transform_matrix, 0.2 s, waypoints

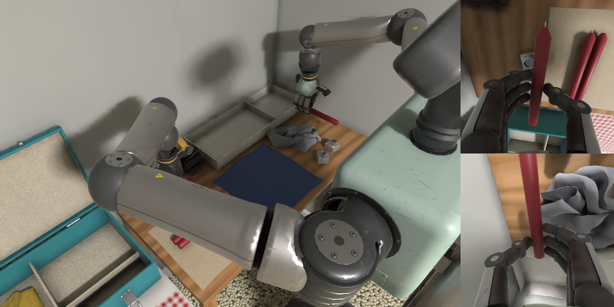R 565 -478 95, -1 -16 -99, 1 99 -16, 17, tips 0 -17 145, 23 17 146, 0 18 146, -23 18 147. L 608 172 100, 9 0 -100, -100 -1 -9, 18, tips 0 18 144, 23 -17 146, 0 -18 146, -23 -18 146. Base. Camera -5 495 886, 53 -50 -69, -70 -71 -3
right matrix: -1.000 0.012 -0.015 0.565 0.014 0.987 -0.157 -0.478 0.013 -0.158 -0.987 0.095; gripper: 0.017; thumb: 0.000 -0.017 0.145; index: 0.023 0.017 0.146; middle: 0.000 0.018 0.146; ring: -0.023 0.018 0.147
left matrix: 0.008 -0.995 0.095 0.608 -1.000 -0.008 0.003 0.172 -0.002 -0.095 -0.996 0.100; gripper: 0.018; thumb: 0.000 0.018 0.144; index: 0.023 -0.017 0.146; middle: 0.000 -0.018 0.146; ring: -0.023 -0.018 0.146
base: 0.000 0.000 0.000

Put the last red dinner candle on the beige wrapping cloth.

right matrix: -1.000 0.012 -0.014 0.565 0.014 0.987 -0.158 -0.478 0.012 -0.158 -0.987 0.096; gripper: 0.003; thumb: 0.000 -0.004 0.139; index: 0.023 0.008 0.143; middle: 0.000 0.009 0.143; ring: -0.023 0.011 0.144
left matrix: 0.017 -0.997 0.077 0.570 -1.000 -0.017 0.003 0.169 -0.002 -0.077 -0.997 0.098; gripper: 0.003; thumb: 0.000 0.006 0.139; index: 0.023 -0.009 0.144; middle: 0.000 -0.012 0.144; ring: -0.023 -0.011 0.144
